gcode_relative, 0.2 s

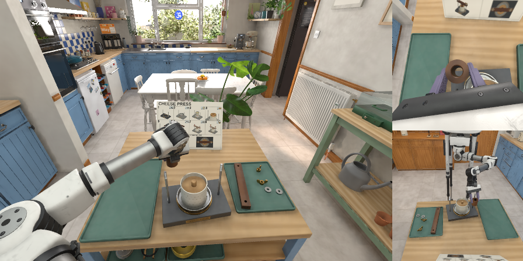R 786 182 218, 51 25 -83, 44 -90 0, 46. Base. Camera 259 12 691, 84 11 -53, 13 -99 0

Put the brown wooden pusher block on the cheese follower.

G91 G1 X-21.4 Y-42.7 Z2.5 A0.0 B0.0 C0.0 S37.0
